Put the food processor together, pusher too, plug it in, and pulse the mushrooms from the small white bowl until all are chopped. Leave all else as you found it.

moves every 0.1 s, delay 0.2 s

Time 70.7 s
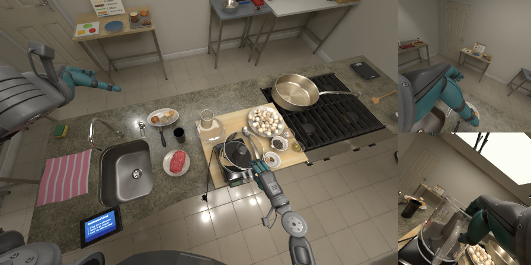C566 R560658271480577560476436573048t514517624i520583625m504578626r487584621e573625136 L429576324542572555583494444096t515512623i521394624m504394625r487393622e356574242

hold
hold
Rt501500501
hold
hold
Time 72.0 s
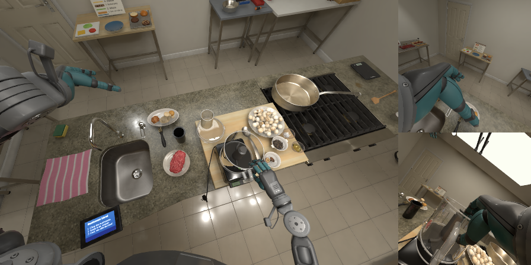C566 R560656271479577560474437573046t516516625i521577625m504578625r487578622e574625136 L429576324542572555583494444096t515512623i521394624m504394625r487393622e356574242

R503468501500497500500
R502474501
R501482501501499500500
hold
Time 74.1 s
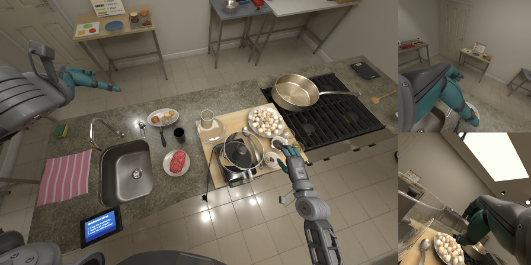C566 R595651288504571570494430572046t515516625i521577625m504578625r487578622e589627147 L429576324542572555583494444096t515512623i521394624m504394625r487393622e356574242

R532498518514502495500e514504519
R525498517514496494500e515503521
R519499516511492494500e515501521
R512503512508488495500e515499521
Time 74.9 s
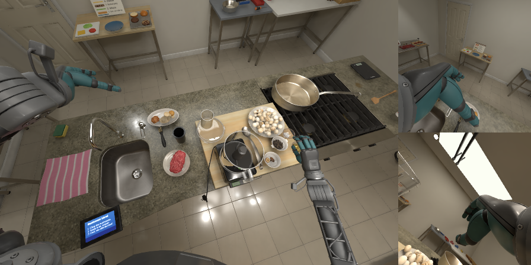C566 R615652301500546589477414545046t515516625i521577625m504578625r487578622e602628163 L429576324542572555583494444096t515512623i521394624m504394625r487393622e356574242

R504527491488481497500e513494516
R506529488485483498500e513493515
R507529485483485499500e512493514
R510528482482487499500e510493512
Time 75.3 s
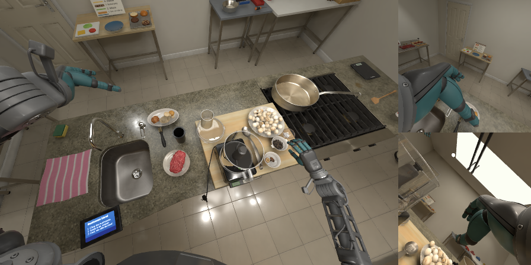C566 R616662298479558579460421547046t515516625i521577625m504578625r487578622e608626170 L429576324542572555583494444096t515512623i521394624m504394625r487393622e356574242

R512525481482490499500e509494510
R512521482483492499500e508494509
R511518484485494499500e507495507
R509514487488496499500e505496506
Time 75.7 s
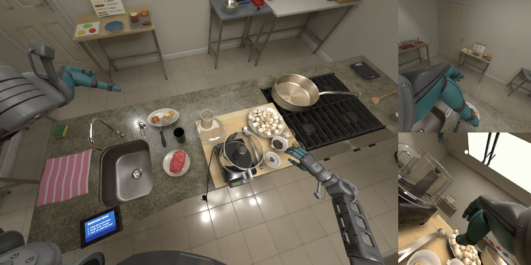C566 R620674290468575557450435558046t515516625i521577625m504578625r487578622e612623176 L429576324542572555583494444096t515512623i521394624m504394625r487393622e356574242

R507509490491497500500e504497504
R504505494495498500500e502498502
hold
hold
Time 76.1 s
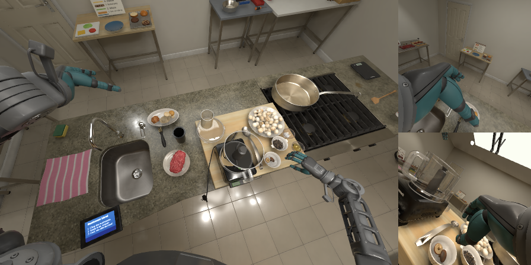C566 R623680284465583543446445564046t515516625i521577625m504578625r487578622e615622178 L429576324542572555583494444096t515512623i521394624m504394625r487393622e356574242

hold
R500505500t500505500i500496500m500496500r500495500
R500511500i500495500m500495500
R500519500t500505500m500495500r500495500
R500525500t500504500i500495500m500495500r500494500
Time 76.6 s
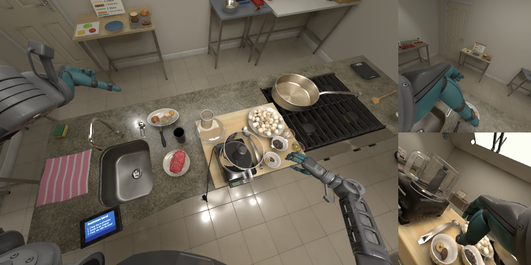C566 R623681284465584542446445564045t515517625i521577625m504577625r487578622e615622179 L429576324542572555583494444096t515512623i521394624m504394625r487393622e356575242

R500528500t500504500i500496500m500495500
R499528500t500503499i500499500m500499500
R500522500t501513497i500494499m500497499
R499514500t500504499i500498500m500499500
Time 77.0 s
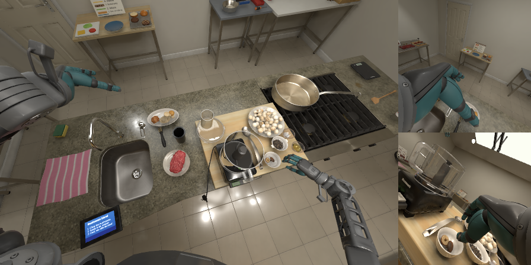C566 R623691284465584542446445564032t515523625i521570625m504570625r487570622e612626184 L429576324542572555583494444096t515512623i521394624m504394625r487393622e356575242

R500507500t501511497i500493498m500496499
R500503500499500500500t499496501i500501500m500501500
Rt499494502i500502501m500501501
hold
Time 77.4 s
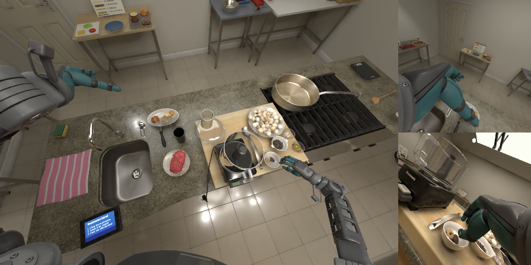C566 R623697284465584542446445564021t516531623i521566625m504568625r487569622e610628188 L429576324542572555583494444096t515512623i521394624m504394625r487393622e356575242

hold
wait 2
R501499500
hold
hold
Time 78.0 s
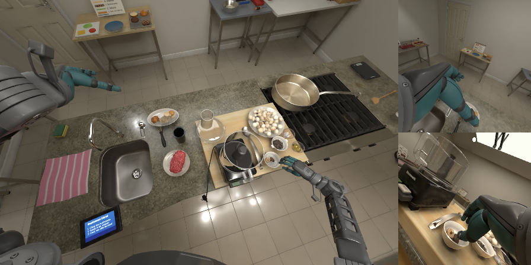C566 R623698284465584541446446565028t515525625i521568626m504569626r487569622e610628188 L429576324542572555583494444096t515512623i521394624m504394625r487393622e356575242

hold
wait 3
R501506500
R501513501
R501520503
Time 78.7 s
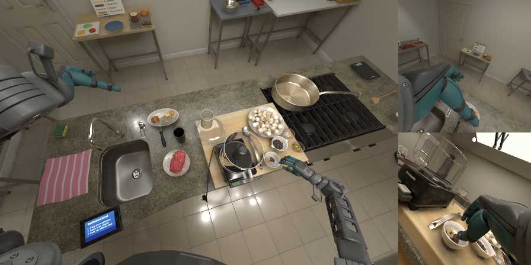C566 R624698284465584542446446565028t515525625i521568626m504569626r487569622e610628188 L429576324542572555583494444096t515512623i521394624m504394625r487393622e356575242

R501526503
R501528502500501500500
R500525501
R500518500500500500500
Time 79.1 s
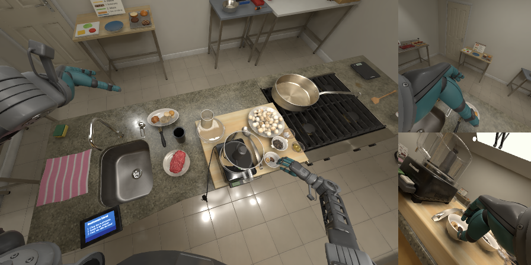C566 R625707285465584542446446565028t515525625i521568626m504569626r487569622e608630196 L429576324542572555583494444096t515512623i521394624m504394625r487393622e356575242

R500511500
R500506500
hold
hold
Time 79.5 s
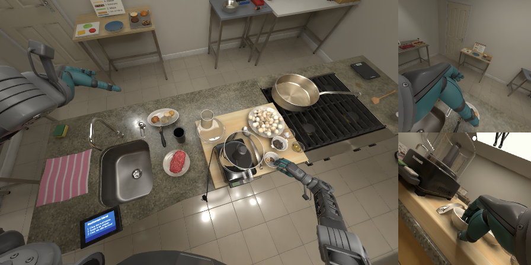C566 R625714285465584542447445565028t515525625i521568626m504569626r487569622e605630208 L429576324542572555583494444096t515512623i521394624m504394625r487393622e356575242

hold
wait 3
Rt500506500i500494500m500494500r500494500
hold
Rt500506500i500494500m500494500r500494500
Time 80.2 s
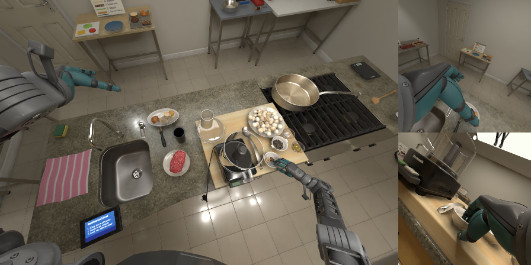C566 R625714285465584542447445565028t515525625i521568626m504569626r487569622e605630209 L429576324542572555583494444096t515512623i521394624m504394625r487393622e356575242

Rt500506500i500494500m500494500r500494500
Rt500505500i500494500m500494500r500494500
Rt500505500i500494500m500494500r501499500
Rt500506499i500493499m500494499
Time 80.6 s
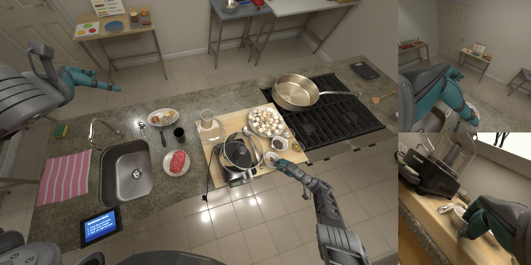C566 R625714285465584542447445565012t515533625i521560626m504560626r487561622e605630209 L429576324542572555583494444096t515512623i521394624m504394625r487393622e356575242

Rt500505499i500493499m500494499
Rt500505500i500499500m500495500
Rt501504499i500496499m500499500r500498499
Rt502516494i499490496m500497498r500497499
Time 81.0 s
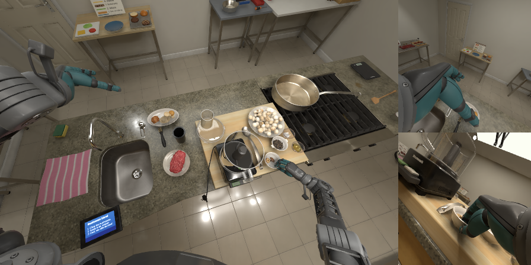C566 R625714285465584542447445565001t515538624i521554626m504553625r488561622e605630209 L429576324542572555583494444096t515512623i521394624m504394625r487393622e356575242

Rt503525487i499483492m501493495r500496498
Rt503528486i498481491m501492495r500496499
Rt503528486i498480491m501491495
Rm500492496
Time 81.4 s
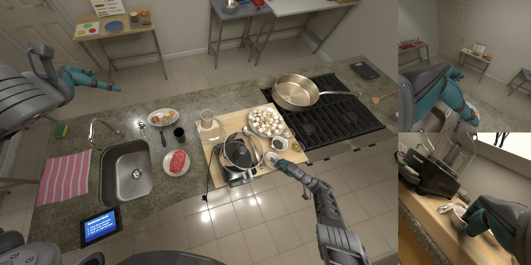C566 R625714285465584542447445565000t516540624i523554626m504552625r488559621e605630209 L429576324542572555583494444096t515512623i521394624m504394625r487393622e356575242

Rr500496498
Rr500496499
R500499500
R500497500
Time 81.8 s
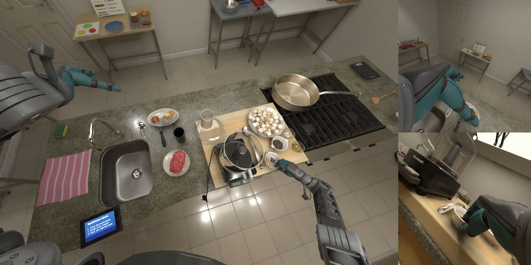C566 R625714285465584542447445565000t515541623i520554626m504552625r488558621e605630209 L429576324542572555583494444096t515512623i521394624m504394625r487393622e356575242

R501491500
R502482500
R502477500
R500477500
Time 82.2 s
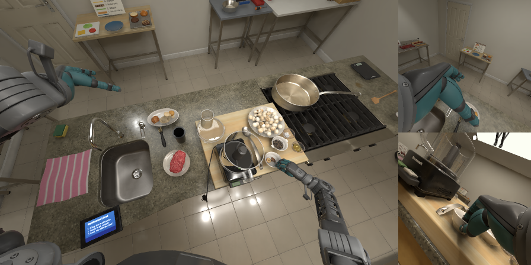C566 R625711285465584542447446565000t515541623i520554626m504552625r487557621e606630205 L429576324542572555583494444096t515512623i521394624m504394625r487393622e356575242

R499483501
R500492500
hold
R500500500t502527487i500479490r501497499
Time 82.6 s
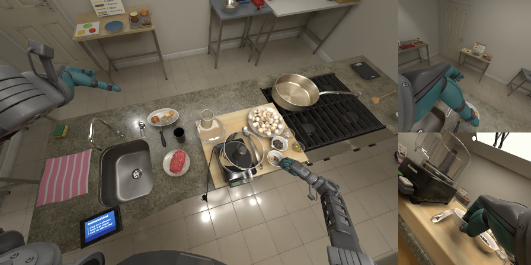C566 R624704285465584542447446565000t515541623i520554626m504552625r487557621e609629195 L429576324542572555583494444096t515512623i521394624m504394625r487393622e356574242

hold
hold
R500493500
R499485500
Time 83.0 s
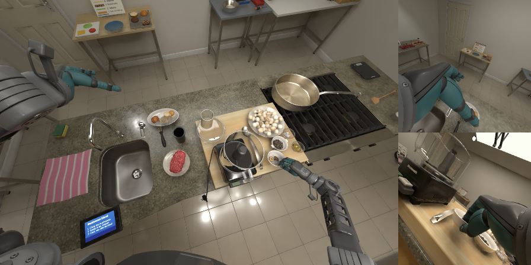C566 R624704285465584542447446565000t515541623i519554626m504552625r488557621e609629194 L429576324542572555583494444096t515512623i521394624m504394625r487393622e356575242

R497475500e504496479
R492465500500500501500
R487457499500500502500
R483451499499500502500
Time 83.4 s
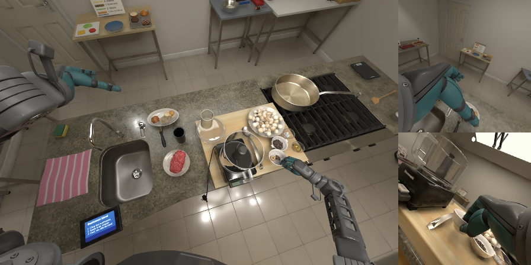C566 R623696285465584542447446565000t515541623i519554626m504552625r488557621e610628189 L429576324542572555583494444096t515512623i521394624m504394625r487393622e356575242

R480448500498500503500
R478447500498500503500
R477447499499500503500
R477448499499500503500e511477482
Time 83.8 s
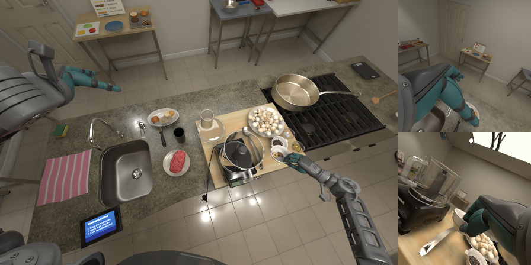C566 R615675285463584539449446567000t515541623i519554626m504552625r488557621e615620176 L429576324542572555583494444096t515512623i521394624m504394625r487393622e356574242

R477449499499500503500e509478485
R477448500498500503500e510477488
R477448499498499503500t501527487i500478490m500493497r500498499
R478449499499499503500
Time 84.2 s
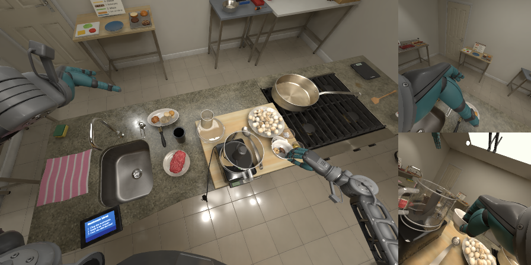C566 R605654284460584537451446568000t515541623i519554626m504552625r488557621e620610167 L429576324542572555583494444096t515512623i521394624m504394625r487393622e356574242

R477451499499500504500
R475454499498500504500
R470463499497500504500
R464474499497500504500
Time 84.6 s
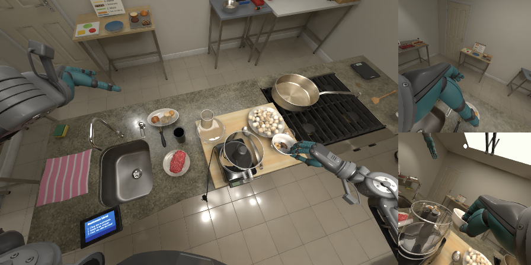C566 R595632284456583535453446570000t515541624i521554626m503552625r488558621e624600163 L429576324542572555583494444096t515512623i521394624m504394625r487393622e356574242

R456488499497500505500
R451498499496500506500
R448505498495500507500
R448507498496500506500
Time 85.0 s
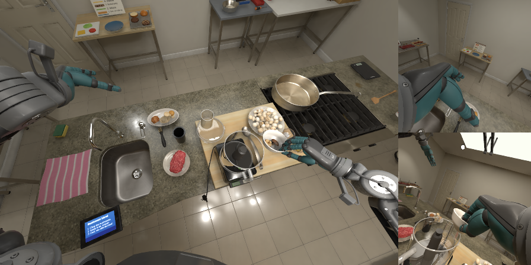C566 R578623283450582530456447573000t515541624i521554626m503552625r488558621e627593164 L429576324542572555583494444096t515512623i521394624m504394625r487393622e356574242

R460506498497500505500
R475503499498500504500
R483502499499500503500
R483502499499499502500
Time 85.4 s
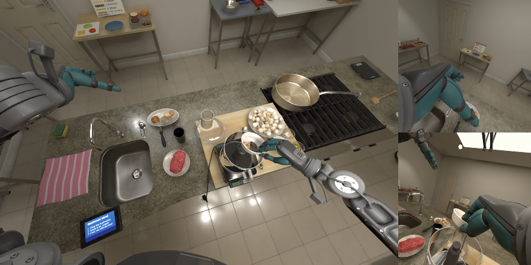C566 R559626282444579525461448576000t515541624i521554626m503552625r488558621e632585172 L429576324542572555583494444096t515512623i521394624m504394625r487393622e356575242

R482502499499499502500
R482502500499500502500
R484503500498500503500
R486503500497500503500
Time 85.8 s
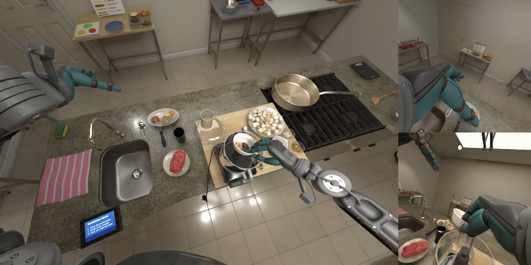C566 R551627282442578523462449577000t515541624i521554626m503552625r488558621e634581178 L429576324542572555583494444096t515512623i521394624m504394625r487393622e356575242

R486503500497500504500t500526487
R485502501498500504500
R484502500497500504500
R486502501495500506500
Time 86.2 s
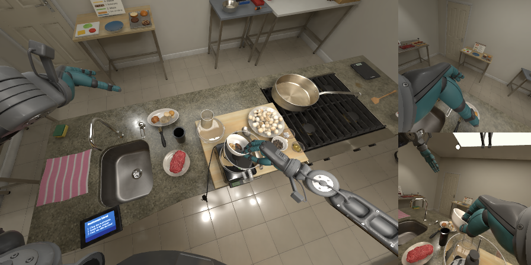C566 R545628282438576520464450579000t515541624i521554626m503552625r488558621e634582183 L429576324542572555583494444096t515512623i521394624m504394625r487393622e356575242

R489502502492500510500
R494502503489500513500
R501502504488500514500
R505502505488500514500
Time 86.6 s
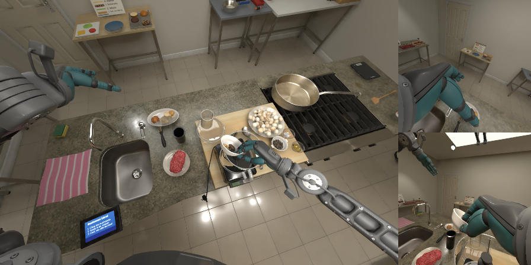C566 R539629282430570513470454584000t515540623i521554626m503552625r488558621e633589186 L429576324542572555583494444096t515512623i521394624m504394625r487393622e356575242

R505501504488500515500
R505501504487500515500
R505502504487500515500
R506502506488500515500
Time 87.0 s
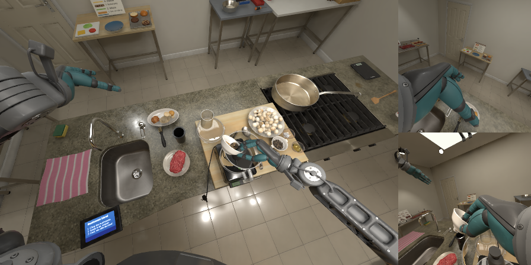C566 R540629283416554502479464591000t515540623i521554626m503552625r488558621e631597185 L429576324542572555583494444096t515512623i521394624m504394625r487393622e356575242

R506503506488500515500
R506503506487500514500
R507502505487500514500
R507501505488500515500
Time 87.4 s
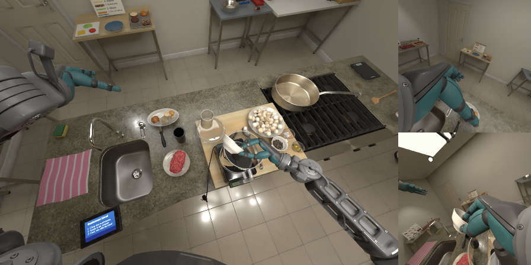C566 R542629285406534493485478596000t515540623i521554626m503551625r488557621e628604185 L429576324542572555583494444096t515512623i521394624m504394625r487393622e356574242

R507501506488500515500
R506500506487500515500e497505506
R507499506487500515500e500501507
R507499505489500513500e500500507
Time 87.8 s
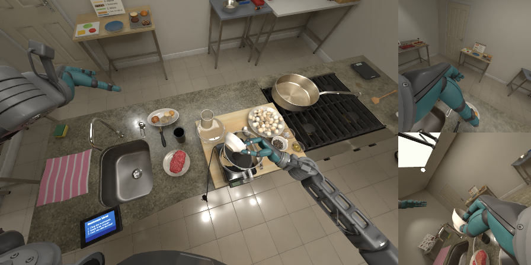C566 R545629288401511489488493599000t515540623i521554626m503551625r488557621e625609186 L429576324542572555583494444096t515512623i521394624m504394625r487393622e356574242

R505498505490500511500e501499506
R503498504493500509500e501498506
R503499502495500506500e501498504
R502499501497500503500
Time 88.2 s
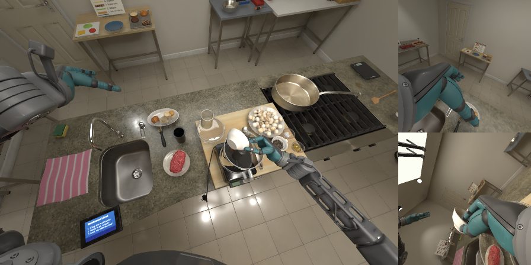C566 R548628290401490489488507599000t515540623i521554626m503551625r488557621e625609189 L429576324542572555583494444096t515512623i521394624m504394625r487393622e356574242

hold
Rt500526488i498478489m501493496r500499500
hold
hold
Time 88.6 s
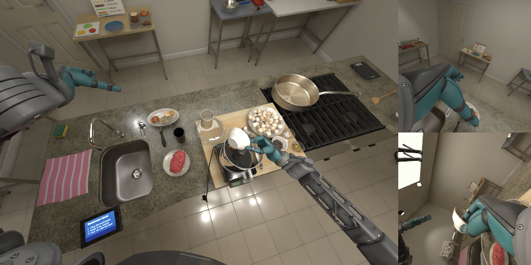C566 R549627290402486490488510599000t515540624i521554626m503551625r488557621e626608190 L429576324542572555583494444096t515512623i521394624m504394625r487393622e356574242

hold
hold
hold
R499500500502500499500
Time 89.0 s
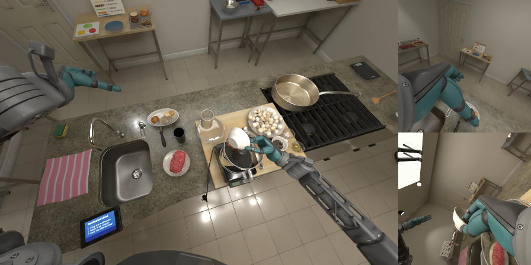C566 R549627290402486490488510599000t514540624i520553626m503551625r488557621e626608190 L429576324542572555583494444096t515512623i521394624m504394625r487393622e356574242

R498499499504500497500
R496498497506500494500
R496497496508500491500
R497497495510500488500
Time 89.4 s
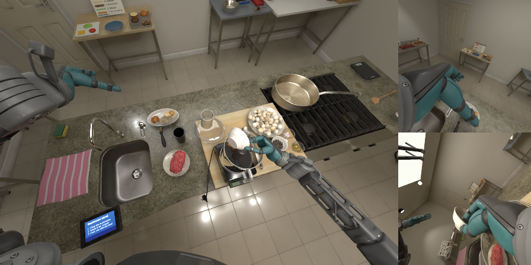C566 R548627290401490489488506599000t514540624i520553626m503551625r488557621e626608190 L429576324542572555583494444096t515512623i521394624m504394625r487393622e356574242

R499496495512500487500
R505495495513500486500
R513494496513500486500
R524492497513499485500
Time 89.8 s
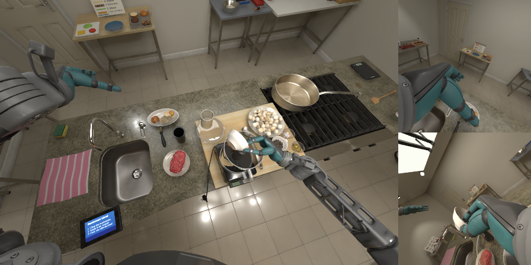C566 R547627288401509489488493599000t514540624i520553626m503551625r488557621e628604189 L429576324542572555583494444096t515512623i521394624m504394625r487393622e356574242

R532491499513500485500
R536491499512500486500
R537491499512500486500
R538491499512500486500
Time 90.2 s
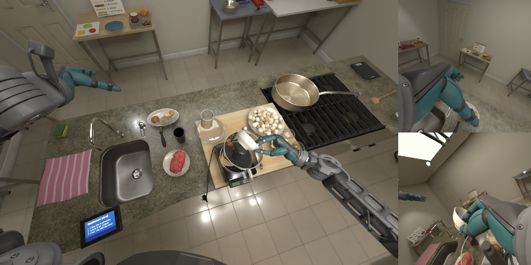C566 R558624287406533493485478596000t514540624i520553626m503551625r488557621e632593186 L429576324542572555583494444096t515512623i521394624m504394625r487393622e356574242

R538491499513500486500
R536491498513499486500
R535491498512499486500
R536495499512500486500
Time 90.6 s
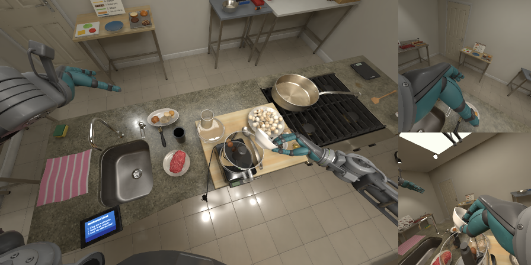C566 R574621286415553501479465591000t514540624i520553626m503551625r488557621e635576183 L429576324542572555583494444096t515512623i521394624m504394625r487393622e356574242

R534500499512500487500
R531512498511500488500
R528523498510500489500
R524536498508500490500
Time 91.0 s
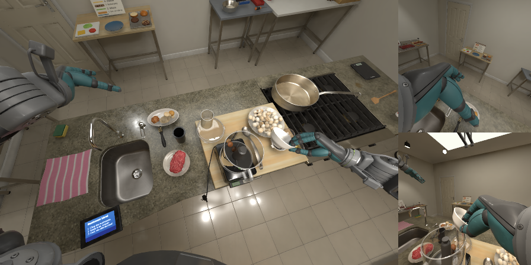C566 R590621286428568511471455584000t514540624i520553626m503551625r488557621e635556185 L429576324542572555583494444096t515512623i521394624m504394625r487393622e356574242

R521545499507500491500i499478489r500498499
R520550499507500492500
R520550499507500492500
R520551499507500492500
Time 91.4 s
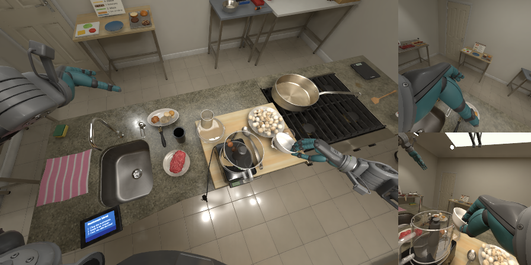C566 R600637285438576520464450579000t514540624i521553626m503551625r488557621e636564184 L429576324542572555583494444096t515512623i521394624m504394625r487393622e356574242

R520551500507501492500
R520551499507501492500
R520551499507500492500
R520551499507500492500
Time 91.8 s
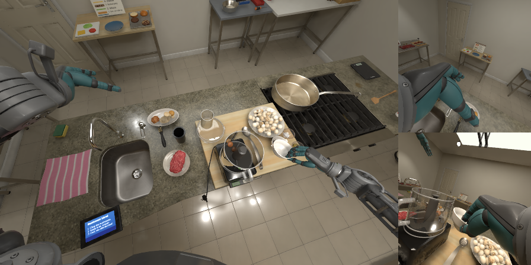C566 R609659285448580528458447574000t514540624i521553626m503551625r488558621e634584183 L429576324542572555583494444096t515512623i521394624m504394625r487393622e356574242

R519551499507500492500
R519550499506501492500
R518550499506501492500
R515550499505500493500
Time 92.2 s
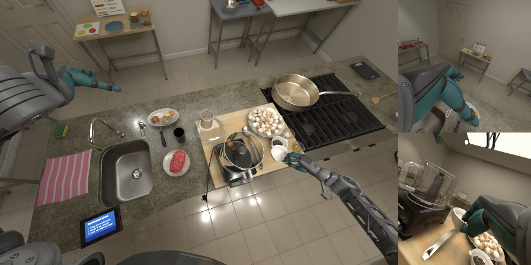C566 R618681285457583536451445568000t514540624i521553626m503551625r488558621e628603185 L429576324542572555583494444096t515512623i521394624m504394625r487393622e356574242

R511548500503500495500
R506542500
R503536500501500499500
R501528500
